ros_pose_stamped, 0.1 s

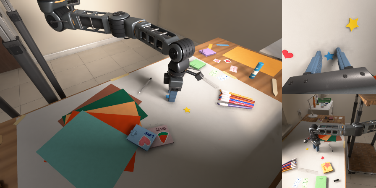R 575 -695 15, 0 1 -100, -66 -75 -1, 44. Camera 216 -990 468, 38 60 -71, 83 -56 -2
pose: {position: {x: 0.5752, y: -0.6953, z: 0.0150}, orientation: {x: -0.936, y: 0.351, z: 0.003, w: 0.004}}
gripper: {position: 0.0436}

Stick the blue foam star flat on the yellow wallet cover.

pose: {position: {x: 0.5753, y: -0.6958, z: 0.0116}, orientation: {x: -0.936, y: 0.353, z: 0.002, w: 0.004}}
gripper: {position: 0.0401}
